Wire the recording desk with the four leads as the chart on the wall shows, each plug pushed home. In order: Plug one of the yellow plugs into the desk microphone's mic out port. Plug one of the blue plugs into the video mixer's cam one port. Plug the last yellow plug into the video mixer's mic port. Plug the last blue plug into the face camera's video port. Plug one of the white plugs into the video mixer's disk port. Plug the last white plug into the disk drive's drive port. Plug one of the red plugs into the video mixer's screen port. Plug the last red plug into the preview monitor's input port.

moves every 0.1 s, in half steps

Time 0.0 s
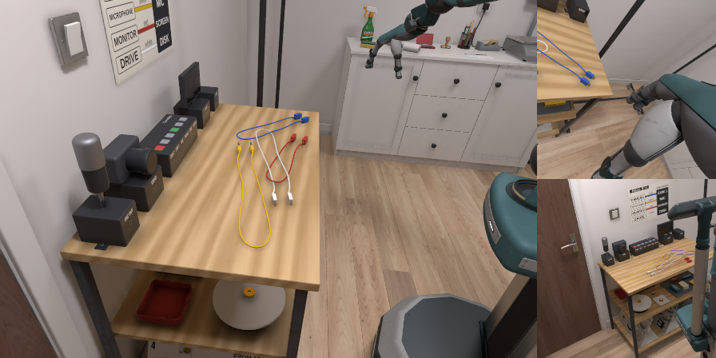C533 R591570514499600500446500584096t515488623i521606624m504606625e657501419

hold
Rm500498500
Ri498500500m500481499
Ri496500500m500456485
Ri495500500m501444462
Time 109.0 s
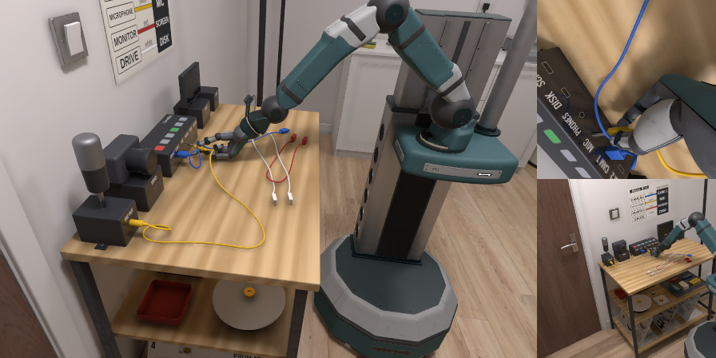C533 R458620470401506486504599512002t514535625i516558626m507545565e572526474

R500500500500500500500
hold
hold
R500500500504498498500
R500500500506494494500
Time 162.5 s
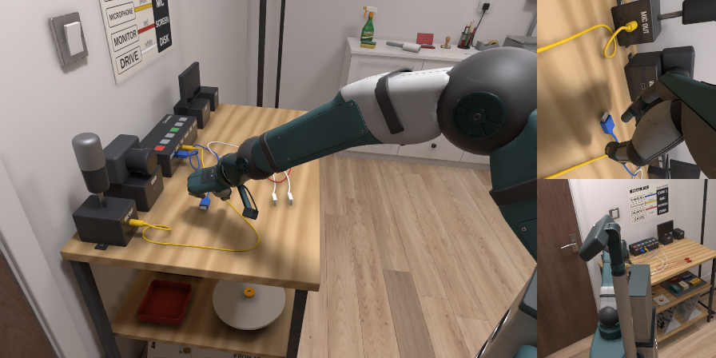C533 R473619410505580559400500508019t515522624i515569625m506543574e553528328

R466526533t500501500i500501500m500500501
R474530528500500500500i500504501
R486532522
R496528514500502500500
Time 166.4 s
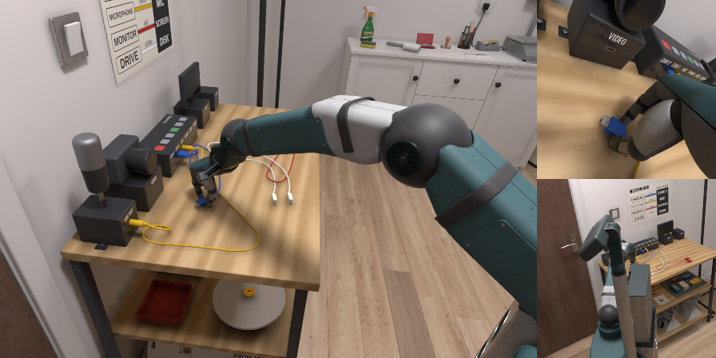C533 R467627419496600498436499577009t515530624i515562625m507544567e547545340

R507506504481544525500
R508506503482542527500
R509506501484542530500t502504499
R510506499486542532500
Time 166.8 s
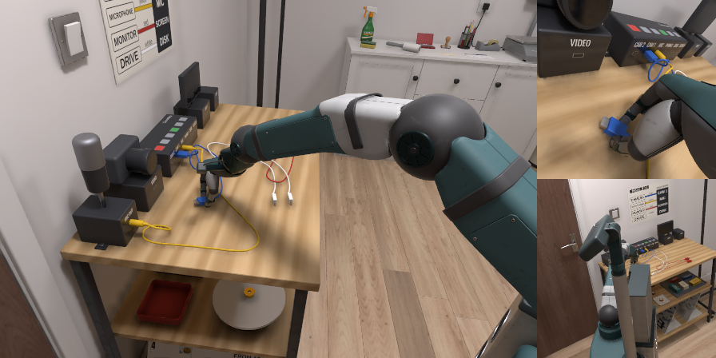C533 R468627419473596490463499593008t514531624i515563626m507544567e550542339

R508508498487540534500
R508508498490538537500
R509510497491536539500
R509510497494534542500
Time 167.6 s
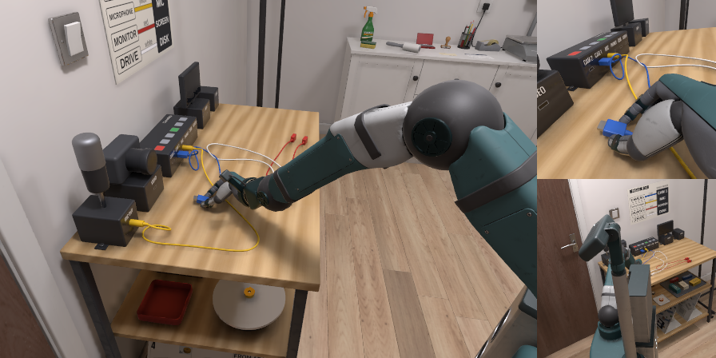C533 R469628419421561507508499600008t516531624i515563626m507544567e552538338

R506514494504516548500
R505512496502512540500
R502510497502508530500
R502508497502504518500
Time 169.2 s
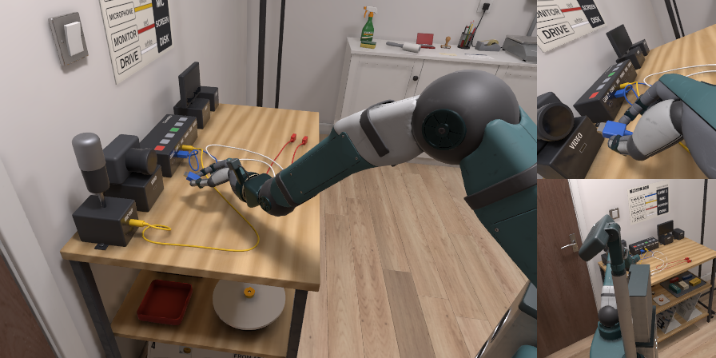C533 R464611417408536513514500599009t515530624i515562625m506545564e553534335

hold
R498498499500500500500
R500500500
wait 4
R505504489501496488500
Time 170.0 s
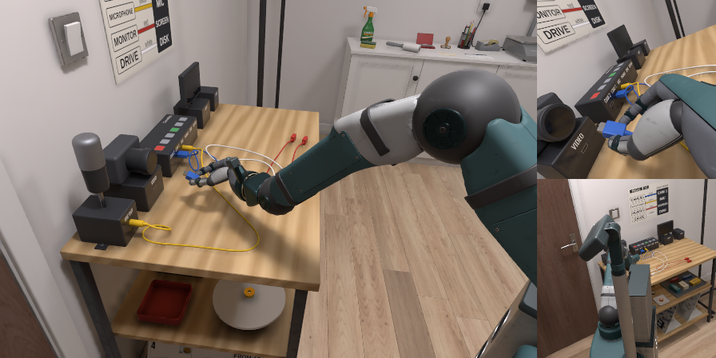C533 R464611417408536513514500599008t515530624i515562625m506544565e553534335

R510510478502492475500
R515516467503486459500
R518522459504480450500
R519524453505476446500t500508498i501493498
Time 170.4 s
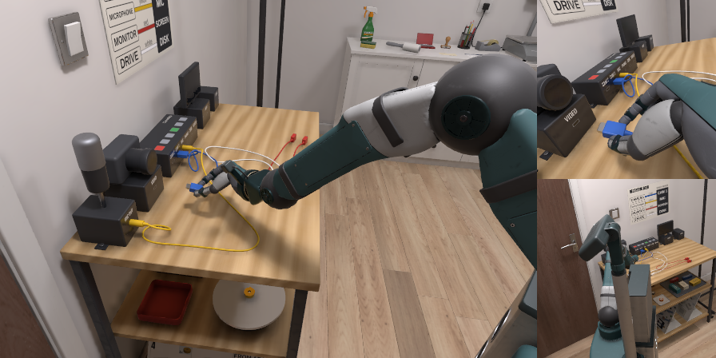C533 R468615410420559506504495600008t515530624i515562625m506544565e555529331

R517526456504474447500t500509498i501492498m500500499
R514532468501478460500t500511497i501491497
R509540479499486476500t501512497i502489497
R504540491501494488500t501510497i502490497m500501499
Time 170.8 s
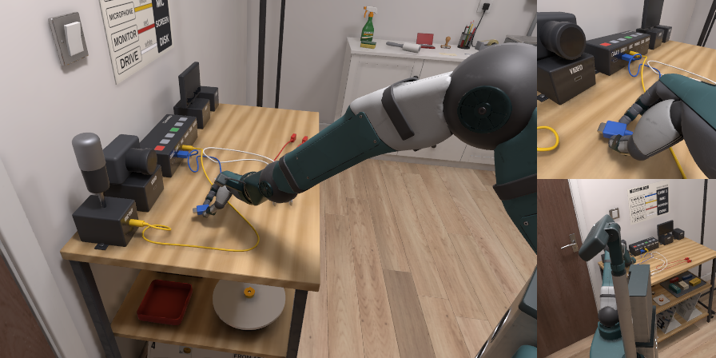C533 R472623403440580497487494599008t515530624i515562625m506544564e556527329

R499534497t500506499i501494499
R500520500500500500500t500502500i500498500m500500499
Rt500499500i499501500m500499501
Rt499496500i499502499m500499501
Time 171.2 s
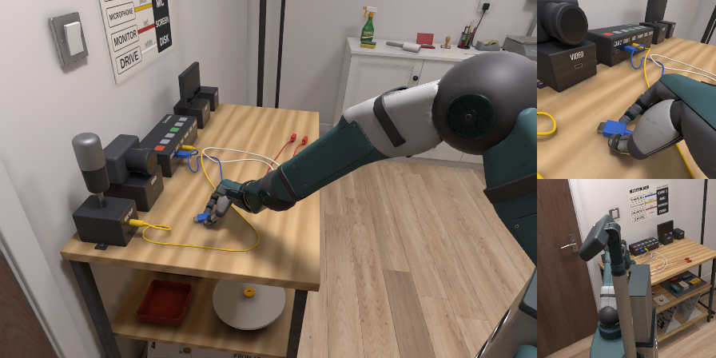C533 R472627403441581497486494599008t516531624i515564626m506545563e555529330

Rt499494500i500504499
Rt499489500i500509499m500501503
Rt498487500m500500504
Rt498488500i500505500m500500506
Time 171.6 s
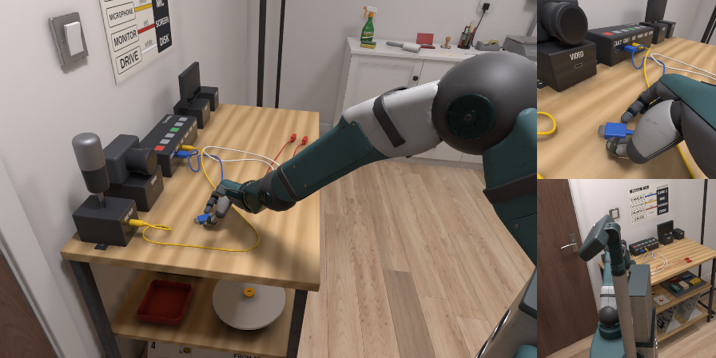C533 R472627403441581497486494599019t516524624i515571625m506545566e555529330

Rt498490500m500500506
Rm500500505
R501500498t497494501m500499504
R507484497t497496501m500500502
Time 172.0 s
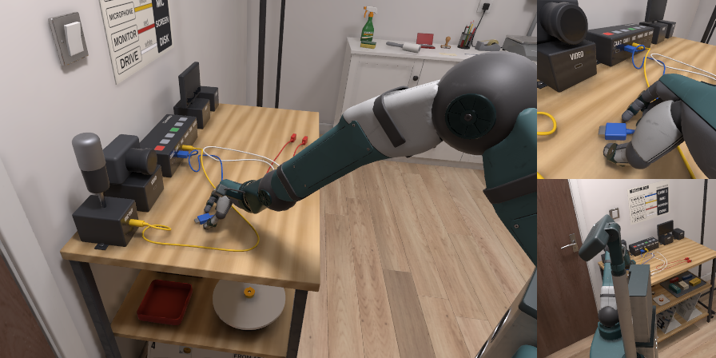C533 R472627403441581496486494599026t516518624i515573625m507544573e555528330

R516468494500502500500m500500502
R532458481t500503500
R545462465t501506500
R542470463
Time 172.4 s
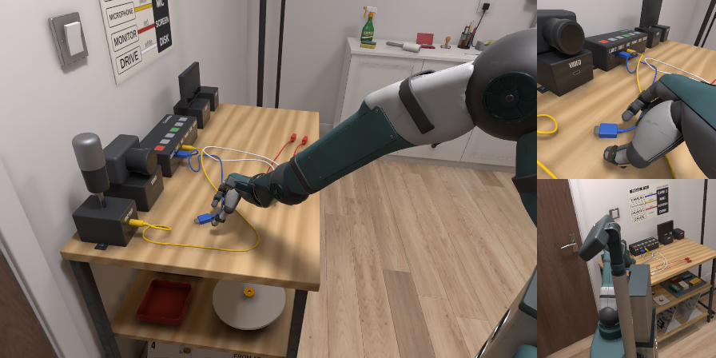C533 R478620398441581497487494599026t514517624i515573625m507544574e560521325

R531480472t501504500
R514492486
hold
hold
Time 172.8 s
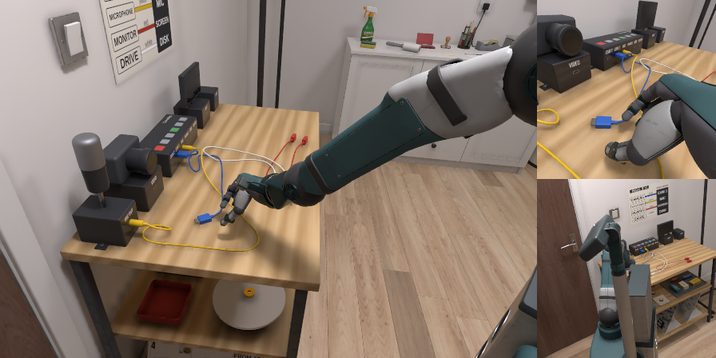C533 R482617395441581497487494599023t515521624i515573625m507544574e563517322

hold
R496498502500496493500
R491496503501490484500
R486494507502482475500
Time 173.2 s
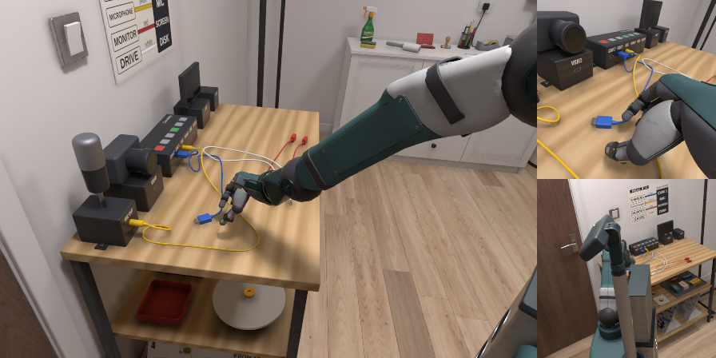C533 R481617395446584495483495598022t515521624i515573625m507544574e563518322

R484492509503478471500
R483492511504476469500
R484492509503476471500
R487494506500480478500
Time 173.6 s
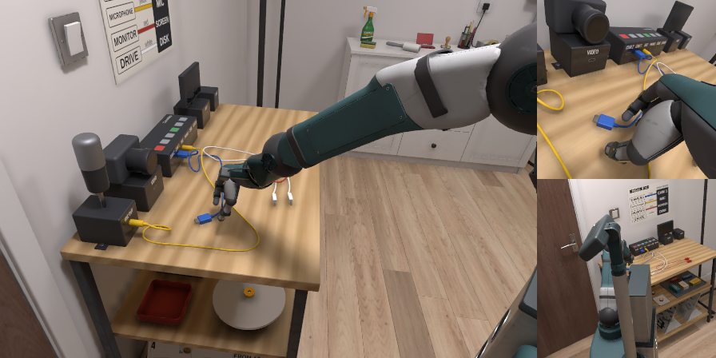C533 R479616397466594490466498594022t515521624i515573625m507544574e561520324

R491496503500488486500
R494496501500494493500
hold
R500500500
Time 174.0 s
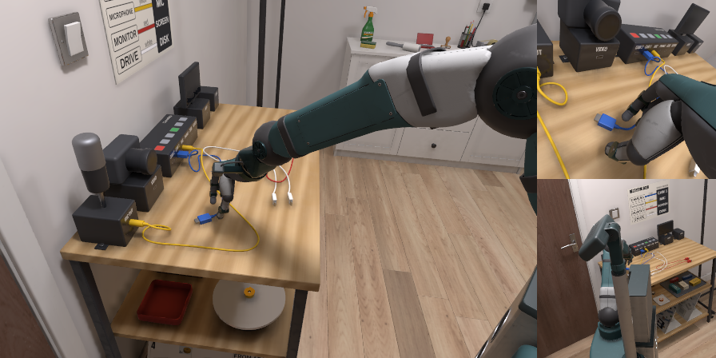C533 R478616397474596488460501592022t515521624i515573625m507544574e560521325

hold
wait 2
R492510509
R481520518
R471530526
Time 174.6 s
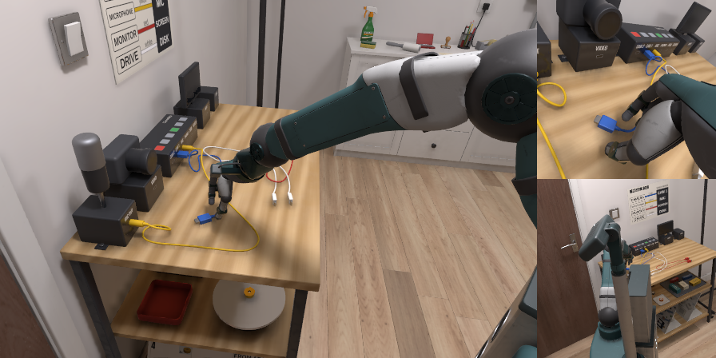C533 R476618399474596488460501592022t515521624i515573625m507544574e558523326

R469532528
R477534520502498501500
R485534512
R492530504
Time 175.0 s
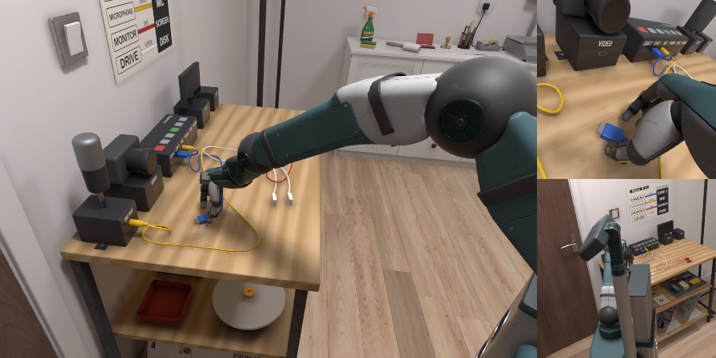C533 R471625403474596488460501591022t515521624i515573625m507544574e553530331

R496524499
R498514499500500500500
hold
hold
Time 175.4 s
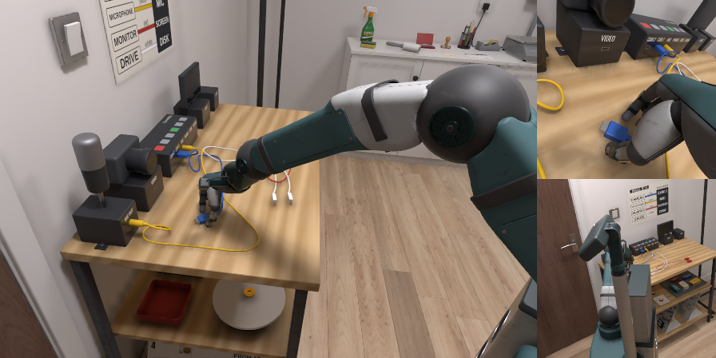C533 R470627404474596488460501591022t515521624i515573625m507544574e552532332

Rt500504500i500496500
hold
hold
Rt501505500i500496500
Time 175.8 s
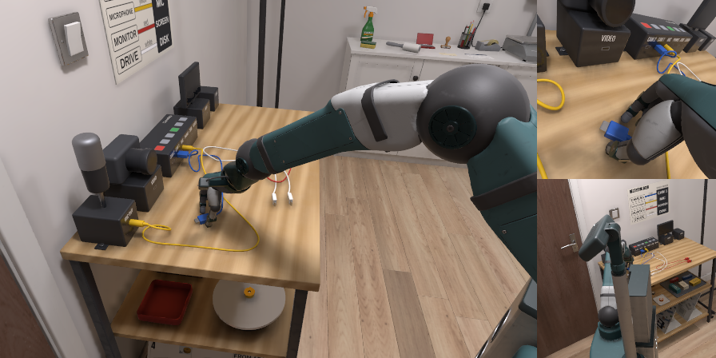C533 R470627403474596488460501591020t514522624i515569625m507544574e552532332

hold
Rt501506500i500496501
Rt500506500i500496501
Rt500506500i500495500
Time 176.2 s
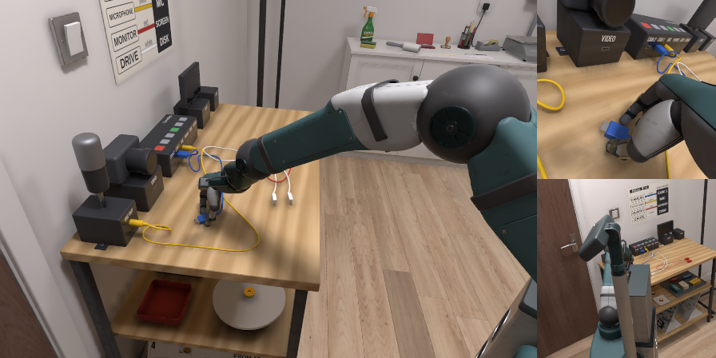C533 R470627403474596488460501591014t515526625i515565626m507544574e552532332

Rt500507500i500493500
Rt500506499i501492499
Rt500507500i501494500
Rt500506498i501496498m500500499
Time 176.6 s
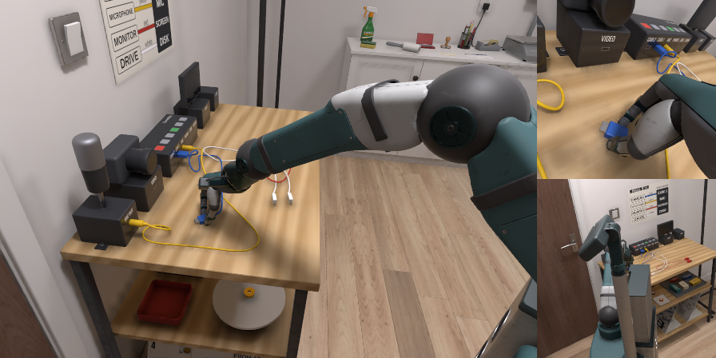C533 R470627403474596488460501591010t516528625i516560626m507544575e552532332

Rt500510497i501492497m500500497
R500508500t501515495i502488495
Rm500500497
Rt500513497i501490497m500500497
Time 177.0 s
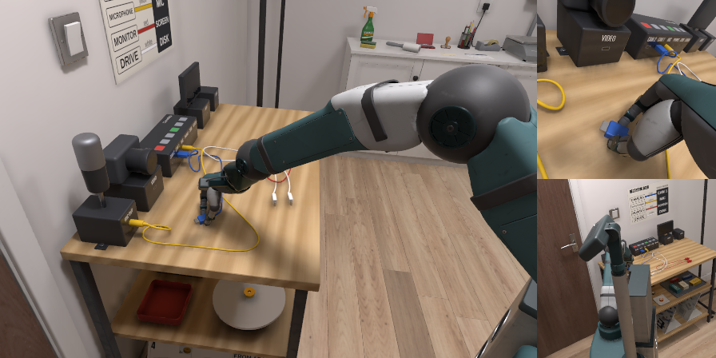C533 R470627403474596488460501591008t516529624i516560625m507544571e552532332

R502506501498508506500t500511498i501492498m500500497
R504506501496516514500t500509498i501493498m500500497
R507508500493526524500t501508498i501494498m500500497
R507510500492532530500t501507498i501494498m500500497
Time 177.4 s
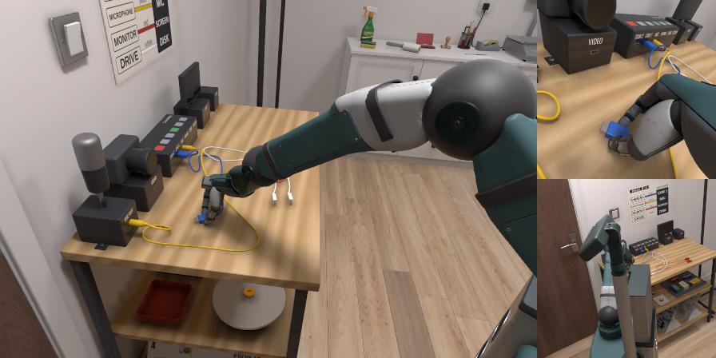C533 R470627403460591489472500596008t515529624i516561626m507544568e553531331

R508510498493532536500m500500497
R507510497493532539500t501505499i501494498
R507512497496530543500m499500500
R508512498497526544500m500500501
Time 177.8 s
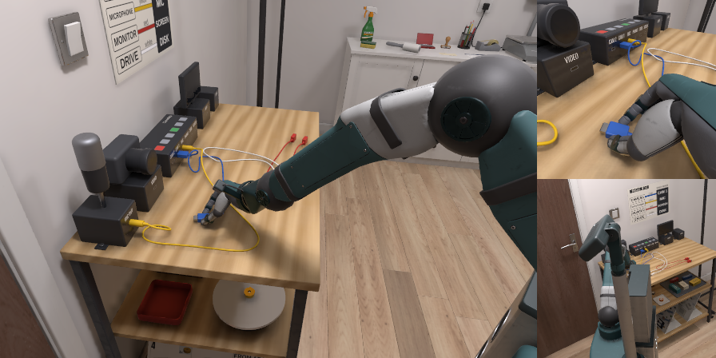C533 R471628403434575497494499600008t516530624i516561625m506544566e554529331

R508512498499524545500t500504499
R507512497501520546500i500495499m500500501
R507512497501516546500
R506512499503514543500
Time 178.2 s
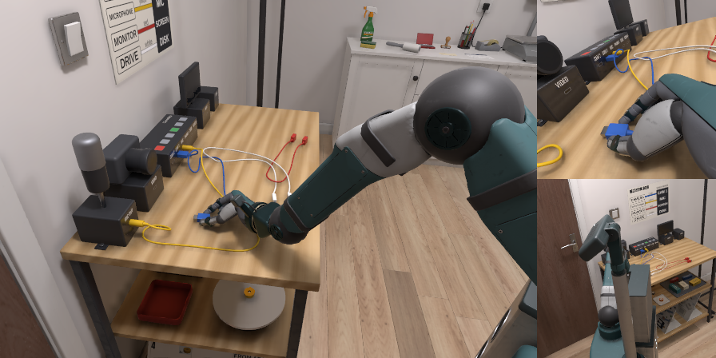C533 R471628403413550507508499600009t516529624i515561626m506544567e552533333

R504512501501510534500t499505499m500500501
R503510499501506524500
hold
hold
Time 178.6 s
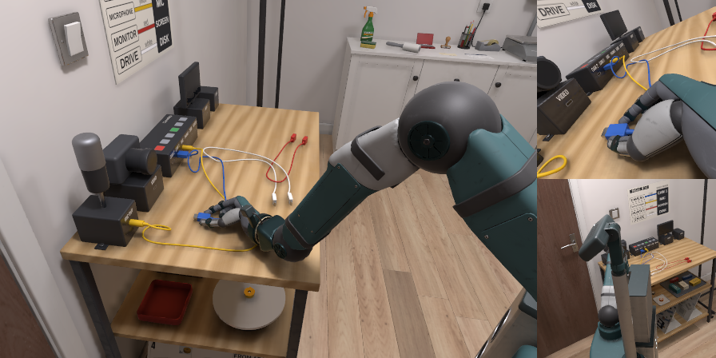C533 R471628403408537511512500599009t516529624i515561626m506544567e550537335

R501506498499500502500
hold
hold
R500492500t500507499i501493498m500500501
